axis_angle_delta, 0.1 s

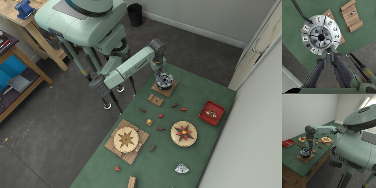R 513 13 102, 0 0 -100, -51 -86 0, 8. Base. Camera 838 -528 996, -34 35 -87, 84 54 -11

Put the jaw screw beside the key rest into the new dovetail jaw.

position: 0.0 0.0 0.0; gripper: 1.3
